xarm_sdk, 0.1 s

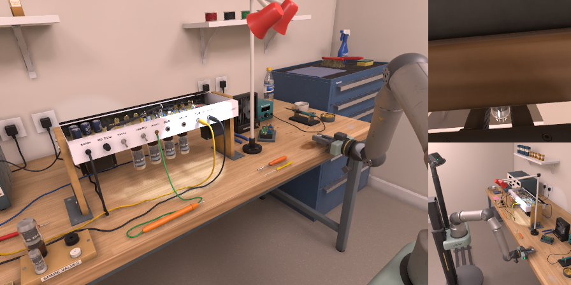R 608 -409 830, 100 0 0, 0 100 0, 20. Base. Camera 10 489 1291, 76 -50 -42, -57 -82 -6
arm.set_servo_cartesian([607.7, -409.3, 829.9, 35.3, 89.8, 35.5])
arm.set_gripper_position(156)
base.move(0.0, 0.0, 0.0)

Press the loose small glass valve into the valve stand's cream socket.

arm.set_servo_cartesian([604.4, -409.3, 847.5, 44.4, 89.9, 44.6])
arm.set_gripper_position(0)
base.move(0.0, 0.3, 0.0)
